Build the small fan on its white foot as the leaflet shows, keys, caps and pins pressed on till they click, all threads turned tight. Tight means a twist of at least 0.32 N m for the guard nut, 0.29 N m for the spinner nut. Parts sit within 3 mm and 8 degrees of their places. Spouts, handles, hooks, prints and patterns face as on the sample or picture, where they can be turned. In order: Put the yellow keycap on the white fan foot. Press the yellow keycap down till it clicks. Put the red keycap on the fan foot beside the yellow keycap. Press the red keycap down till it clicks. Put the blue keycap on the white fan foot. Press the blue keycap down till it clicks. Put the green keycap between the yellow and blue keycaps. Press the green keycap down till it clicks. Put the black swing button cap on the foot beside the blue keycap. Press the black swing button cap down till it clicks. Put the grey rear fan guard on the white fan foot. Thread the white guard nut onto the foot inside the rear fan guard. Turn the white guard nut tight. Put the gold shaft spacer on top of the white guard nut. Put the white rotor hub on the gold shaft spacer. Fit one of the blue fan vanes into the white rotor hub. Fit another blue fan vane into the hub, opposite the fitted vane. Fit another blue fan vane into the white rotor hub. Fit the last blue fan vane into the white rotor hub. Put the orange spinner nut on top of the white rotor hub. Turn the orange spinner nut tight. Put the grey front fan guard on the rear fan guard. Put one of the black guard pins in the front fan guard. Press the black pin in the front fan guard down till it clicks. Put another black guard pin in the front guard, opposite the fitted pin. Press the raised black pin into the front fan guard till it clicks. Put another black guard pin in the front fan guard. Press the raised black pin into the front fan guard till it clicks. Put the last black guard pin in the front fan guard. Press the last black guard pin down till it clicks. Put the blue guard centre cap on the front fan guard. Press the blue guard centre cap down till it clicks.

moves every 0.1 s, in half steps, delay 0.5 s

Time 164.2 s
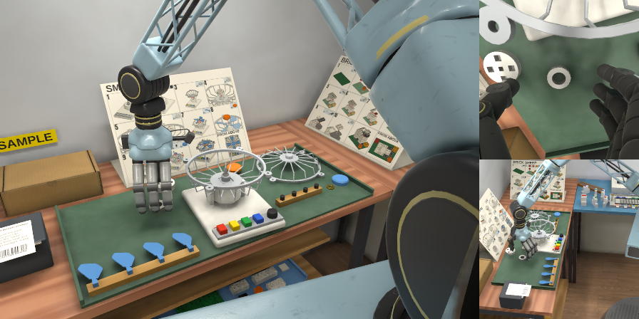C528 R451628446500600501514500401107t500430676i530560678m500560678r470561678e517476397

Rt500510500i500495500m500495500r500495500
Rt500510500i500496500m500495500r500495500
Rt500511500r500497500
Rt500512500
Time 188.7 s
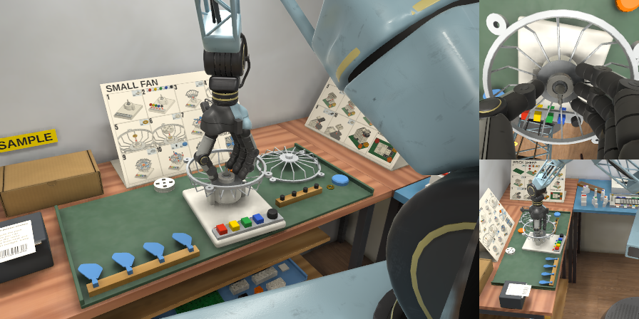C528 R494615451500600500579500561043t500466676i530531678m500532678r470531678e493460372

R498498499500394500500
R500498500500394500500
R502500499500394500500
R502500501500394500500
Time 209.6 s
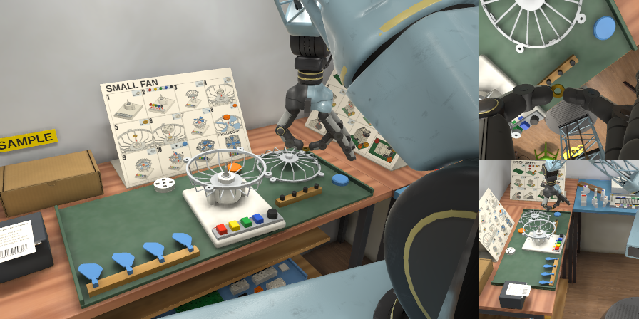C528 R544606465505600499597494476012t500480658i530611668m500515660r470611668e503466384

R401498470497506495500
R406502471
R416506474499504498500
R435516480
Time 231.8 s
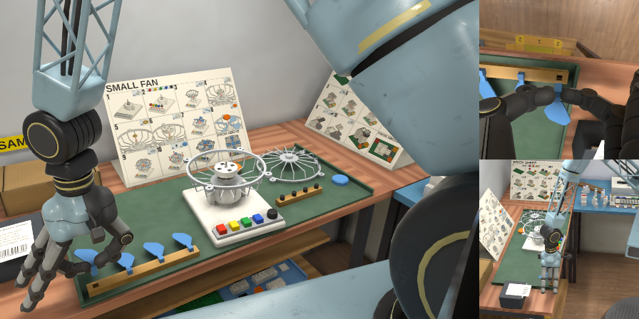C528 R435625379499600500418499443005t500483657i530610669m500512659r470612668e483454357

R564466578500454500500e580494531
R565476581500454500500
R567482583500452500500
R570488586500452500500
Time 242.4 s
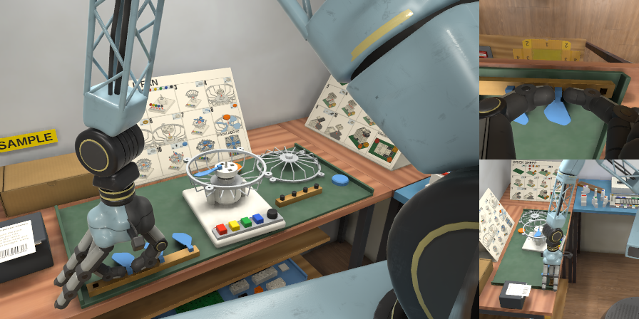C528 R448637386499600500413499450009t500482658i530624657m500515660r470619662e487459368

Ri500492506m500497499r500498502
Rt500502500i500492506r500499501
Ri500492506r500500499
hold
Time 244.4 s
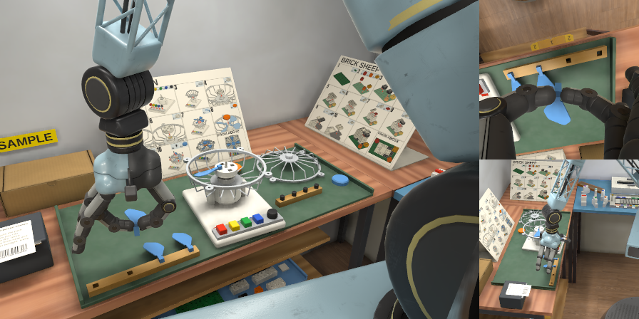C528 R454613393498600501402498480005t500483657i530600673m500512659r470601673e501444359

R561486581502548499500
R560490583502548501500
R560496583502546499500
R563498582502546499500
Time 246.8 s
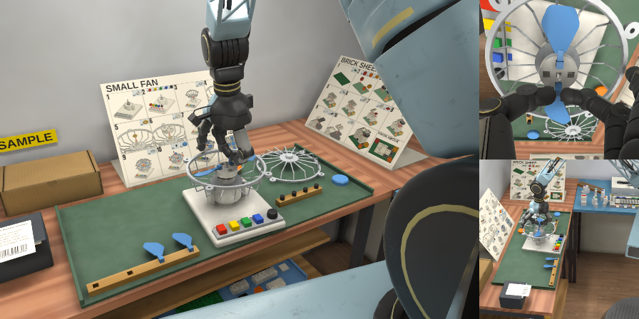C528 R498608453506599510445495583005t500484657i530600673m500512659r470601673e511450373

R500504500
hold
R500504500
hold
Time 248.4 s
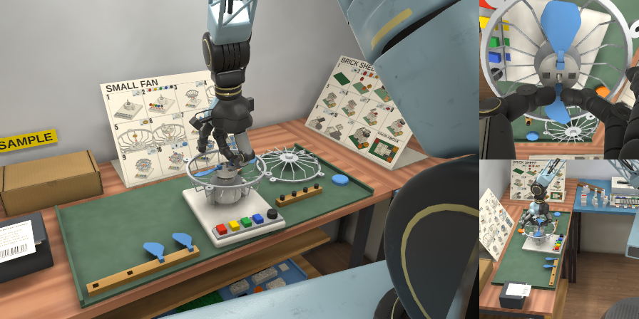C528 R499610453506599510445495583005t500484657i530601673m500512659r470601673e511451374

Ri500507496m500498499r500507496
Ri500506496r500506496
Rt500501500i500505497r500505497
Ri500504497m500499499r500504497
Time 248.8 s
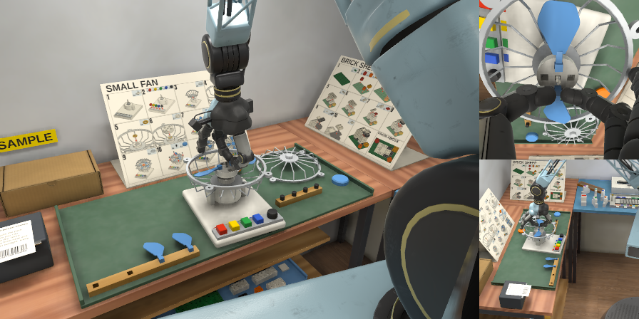C528 R498612453506599510445495583005t500484657i530604671m500512660r470604672e511452374

Ri500503498
Ri500503498r500502498
Rr500502498
hold
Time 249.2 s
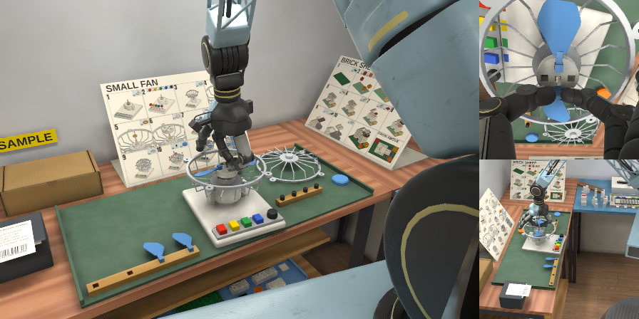C528 R498612453506599510445495583005t500483657i530612667m500512660r470612667e510452375

Rt500501500i500499500m500499500r500501500
Rt500499500i500499501m500501500r500499501
R500498500i500499501
Rm500501500
Rt500498500m500501500
Rt500497500m500503500
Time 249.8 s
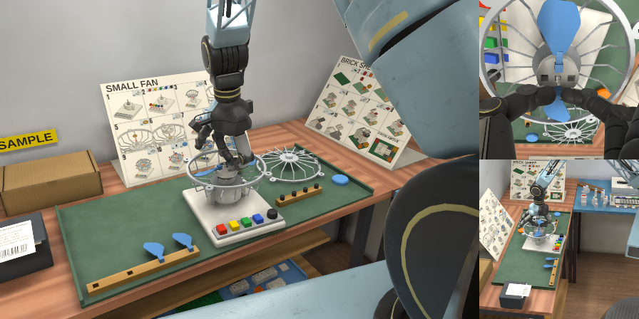C528 R499612453506599510445495583005t500483658i530617663m500512660r470616663e510452375

Rt500496500i500502498m500506500r500503498
Ri500506495r500506495
Ri500507494r500507494
Ri500506495r500506495
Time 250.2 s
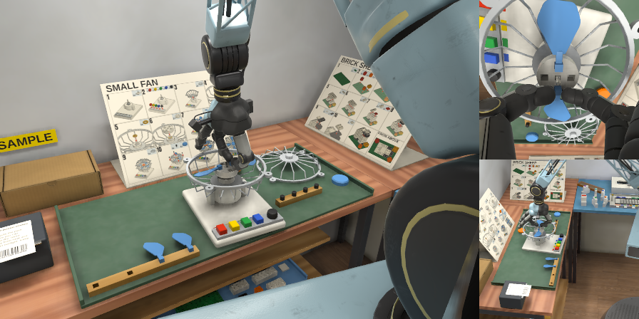C528 R498612453506599510445495583007t500483658i530616664m500513660r470615665e510452375

Ri500504497
Ri500503498r500503498
hold
hold
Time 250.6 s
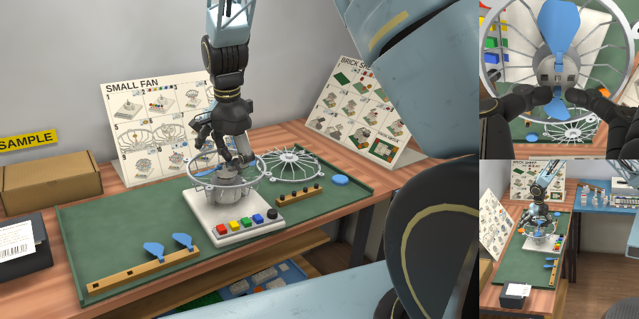C528 R498612453506599510445495583016t500479658i530619662m500518660r470619662e510452375

R500488500
R499472498500498500500
R495456490500494500500
R487450475499486502500
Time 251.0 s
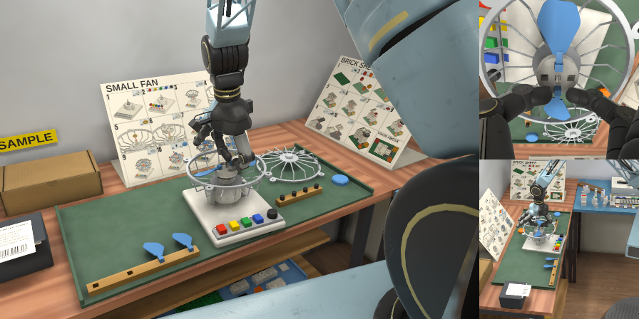C528 R498612453506599510445495583017t500479658i530625657m500519661r470625657e510452375

R472462449498470501500
R458478426498456501500
R449494415496448501500
R448498411496446501500
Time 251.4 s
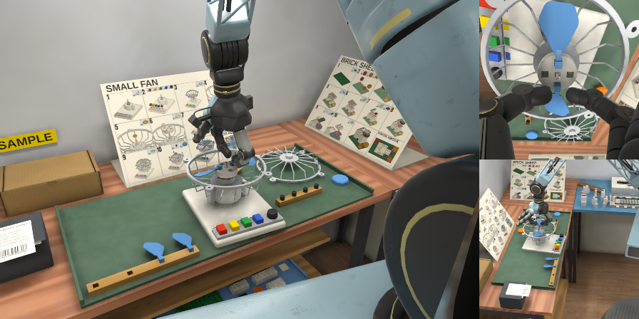C528 R498608453506599510444495583017t500478658i530624658m500519661r470625657e511451373

R448502411496444501500
R446506410496444501500
R445512412494444500500
R447518413494444500500
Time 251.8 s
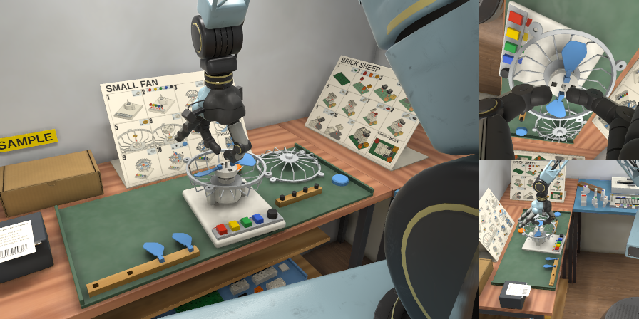C528 R491601442503599510426495567017t500478658i530624658m500519661r470625657e514443366

R449524415494444500500
R450532418496444499500
R453546423494444498500
R457560430494446498500
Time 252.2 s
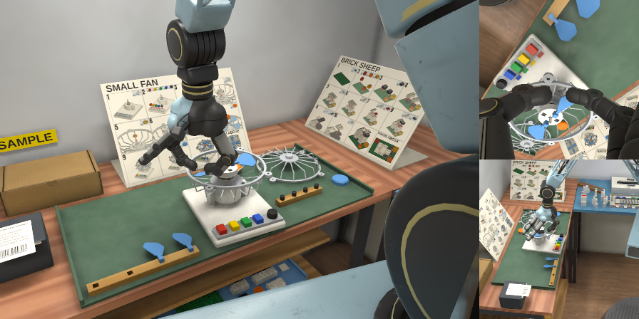C528 R480602423499600508405496532017t500478658i530624658m500519661r470625657e516439360

R466570446496450499500
R476572461498454499500
R485566474498464499500
R493556488498476499500
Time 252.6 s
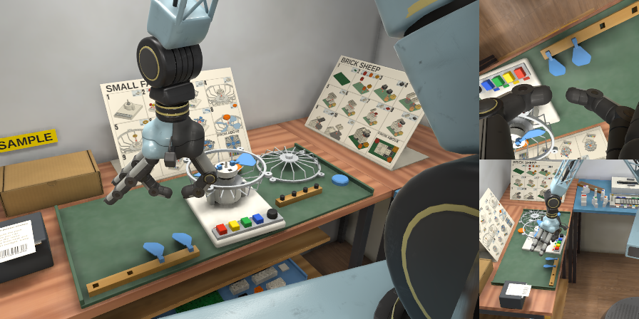C528 R469607406497600504400498492017t500478658i530624658m500519661r470625657e514439359

R497540497498486499500
R498524499500492500500
R500510500
hold
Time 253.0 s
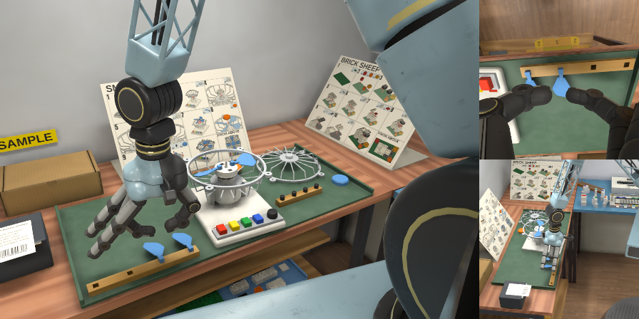C528 R463622395498600500409498458017t500478658i530624658m500519661r470625657e506446365

R500500500
hold
R500500500
R501500502500502500500
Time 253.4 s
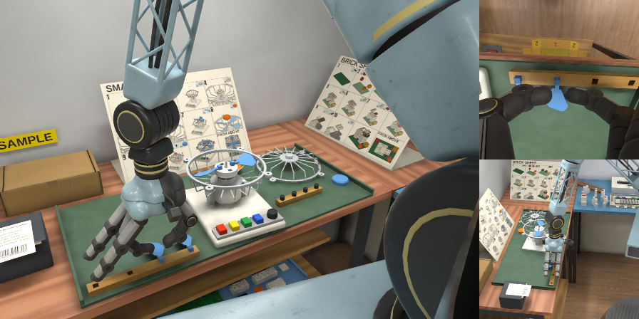C528 R462629394499600499414498449017t500478658i530624658m500519661r470625657e502452370

hold
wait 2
R500510500
R500522500
R500534500
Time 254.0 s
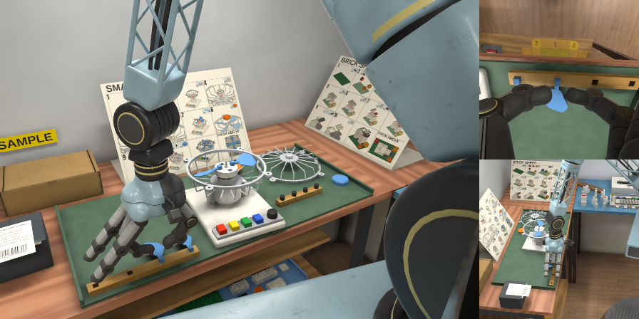C528 R462629394498600500414498450017t500478658i530624658m500519661r470625657e501453370

R501536498
R501528498
R500516500
hold
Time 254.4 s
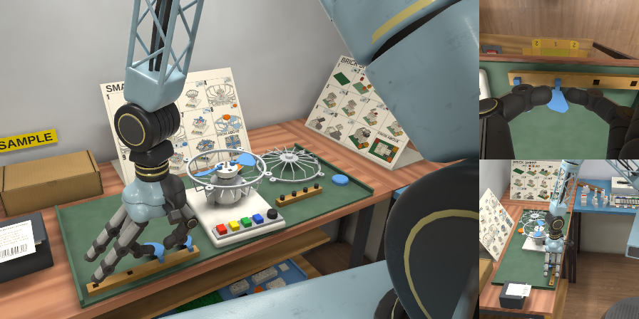C528 R462631394498600499413498450017t500478658i530624658m500519661r470625657e501453371

Rm500501500
Rt500501501m500498500
Rt500505501m500495500
hold
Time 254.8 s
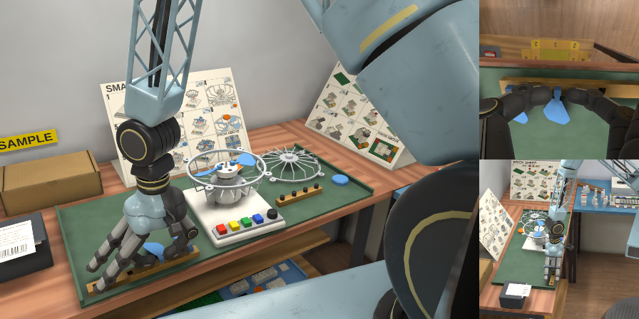C528 R462637394498600499413498450017t500478658i530624658m500519660r470625657e497458373

Rm500495500
R499504498t500503500m500495500
Rt500503500m500495500
Rt500499500m500499500
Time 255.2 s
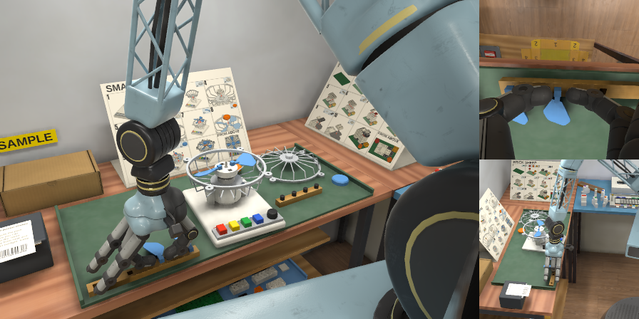C528 R462637394499600500413499450016t500479657i530624658m500519660r470625657e496458374

Rt500500499i500499501m500497498r500498502
Rt500501499i500495504r500494505
R500502500498502499500t500502499i500492507m500496498r500491507
Ri500492507r500492507
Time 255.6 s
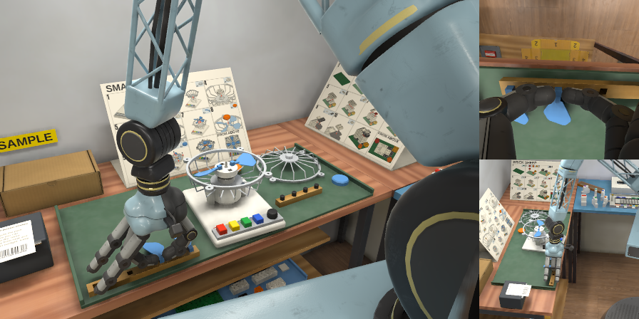C528 R462637394499600500413499450007t500483658i530624658m500513660r470625657e496458373

Ri500492506r500492506
Rr500492506
hold
R501494498r500495503
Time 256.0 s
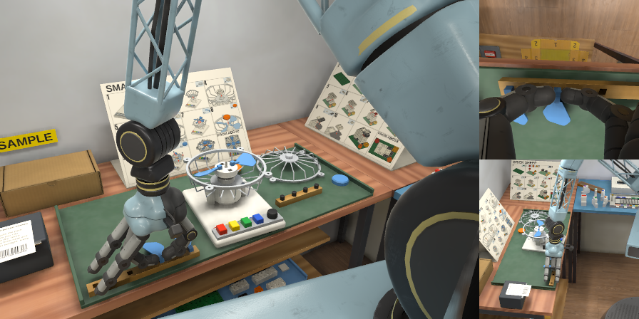C528 R462637394499600500413499450006t500483657i530621661m500512659r470621660e496458373

R501484498
R502468501t500503500i500504497r500497501
R503450503r500496502
R505432510500498500500t500503499i500504497r500495503
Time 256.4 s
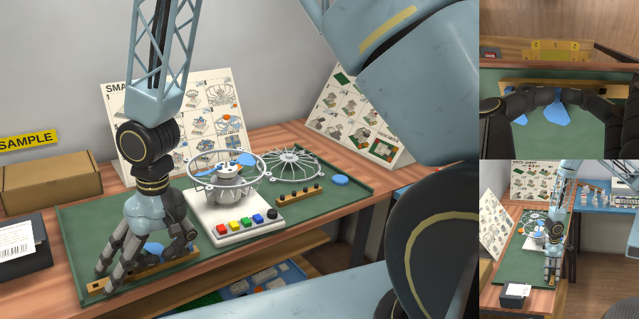C528 R462637394499600499413498451005t500483657i530609670m500512659r470611668e496459374

R509418517501498502500m500496499r500495503e556448469
R519414535501498502500
R528416552502498501500
R535428571500496500500
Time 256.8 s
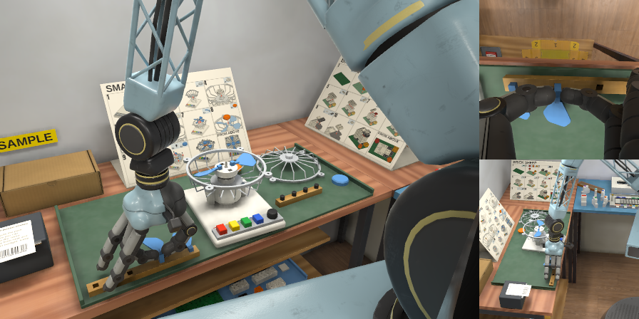C528 R462633394499600499413498451005t500483657i530607671m500512659r470606671e498456373

R540440581
R546454589500498500500
R547464592502498501500
R547476594
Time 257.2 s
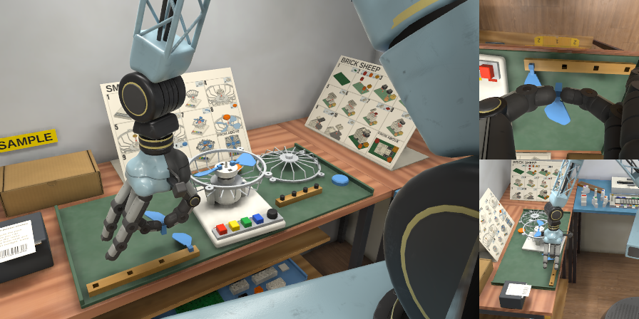C528 R465616399498600500414498449005t500483658i530606671m500512660r470601674e509446367

R548484596502498501500
R549490599504498501500
R549494599504496501500
R545498591
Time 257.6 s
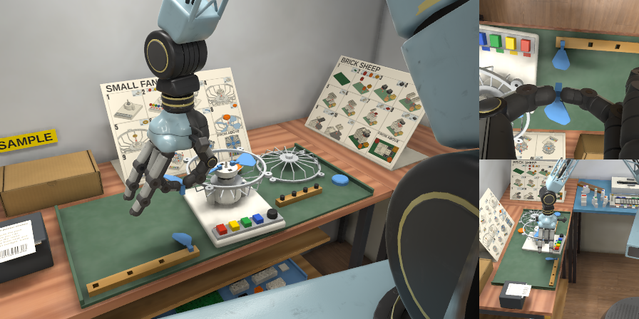C528 R474605416497600501415498448005t500483658i530606671m500512660r470601674e524442367

R540506581502498501500
R531516564
R523526542
R512526522
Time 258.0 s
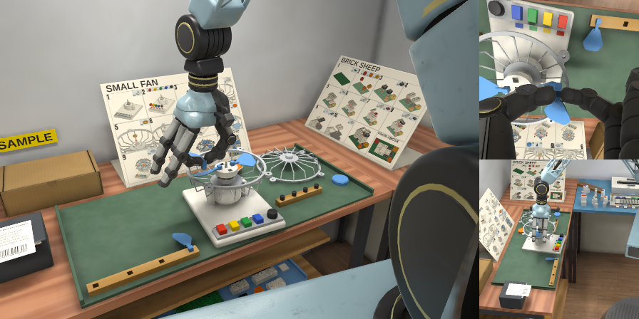C528 R483601436496600502416498446005t500483658i530606672m500512660r470601674e533445373

R504520507
R498510499
hold
hold
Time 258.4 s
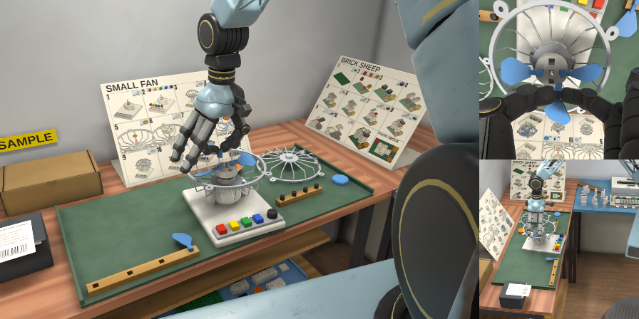C528 R491603452496600502417498445005t500483658i530606672m500512660r470601674e539451381

hold
R502504501505500506500
R504510501507500511500
R504510501
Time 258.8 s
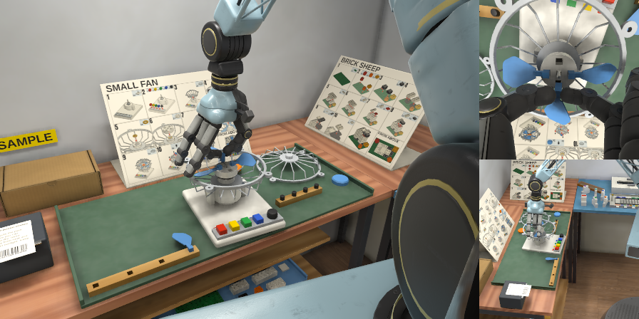C528 R492607454496600503417498445005t500483658i530606672m500512660r470601674e539454384

R502506501
R498506501499500502500
R500506500
R499504502
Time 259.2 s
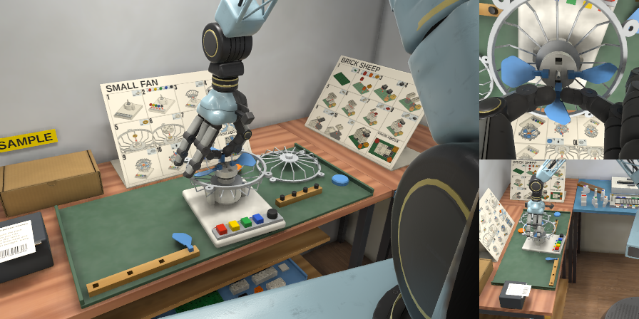C528 R492608454494600505417497445005t500483658i530606672m500512660r470601674e540454384

R498504501
R498504501
R502504501
hold
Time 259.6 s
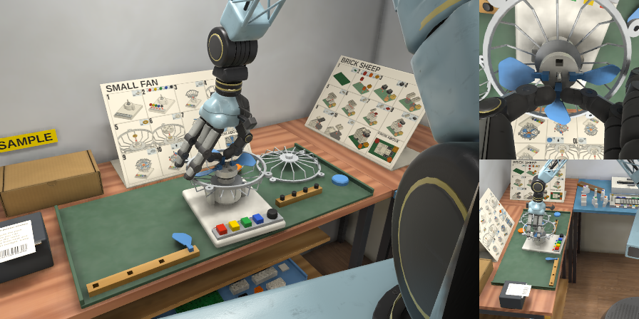C528 R492609454491599506417495445005t500483658i530606672m500512660r470601674e542455384

hold
R500500500
hold
hold
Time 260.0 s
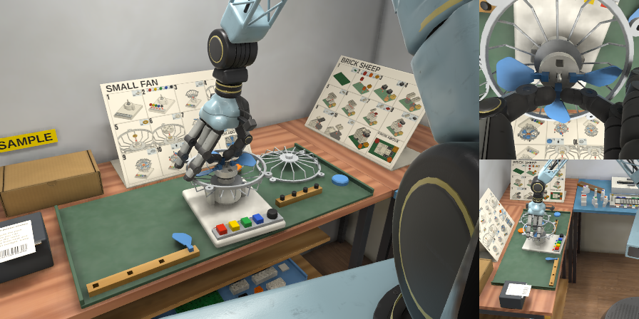C528 R492610454491599506417495445005t500483658i530606672m500512660r470601674e542455385

hold
hold
hold
hold
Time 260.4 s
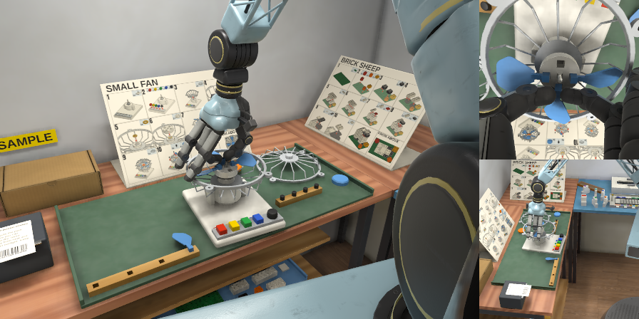C528 R492610454491599506417495445005t500483658i530606672m500512660r470601674e542456385

hold
R499504498
R497508497i500506496r500501499
R497508497t500502499i500507495m500497499r500503498
R500506500i500508494r500506496
Ri500507495m500498499r500508496
Ri500507494r500508495
Rt500501500i500507494r500507496
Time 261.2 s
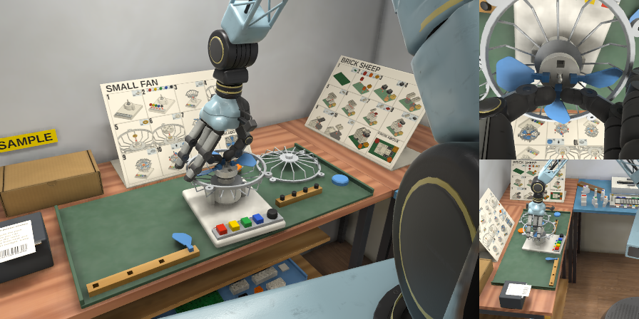C528 R492611454491599506417495445005t500483658i530606672m500512660r470601674e542456385

Ri500506495r500505496
Ri500505496m500498499r500503498
Ri500502499m500499500r500499501
Rt500500499i500500501m500501500r500497502
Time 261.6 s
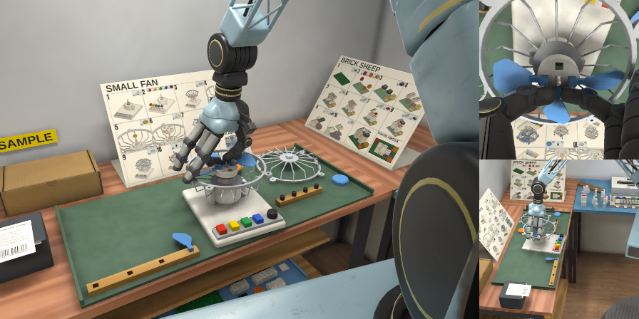C528 R492612454491599506417495445005t500483658i530610669m500512660r470606670e542456386

Rt500499500
Rm500501500
Rt500498500m500501500
Rt500496500m500504500
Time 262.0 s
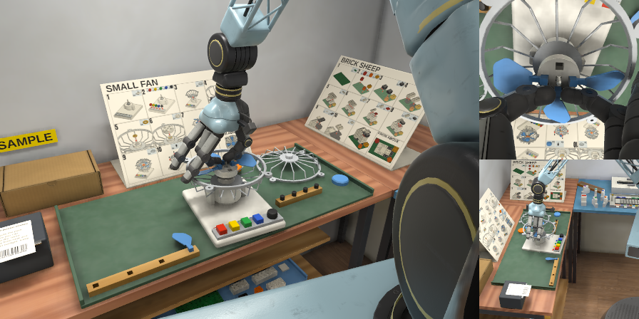C528 R492612454491599506417495445006t500483658i530613666m500512661r470613666e542456386

Rt500494500i500505497m500506500r500505497
Ri500508494m500505499r500509493
Rt500498500r500511492
Ri500507494r500509493
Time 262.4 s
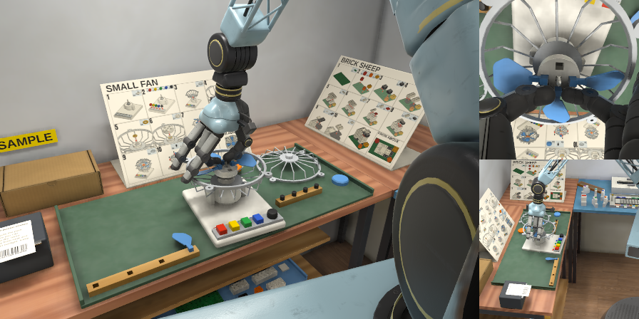C528 R492612454491599506417495445007t500483658i530613667m500513661r470610668e542456386

Rr500506495
Ri500505496
Ri500505496r500501499
Ri500504496r500504497
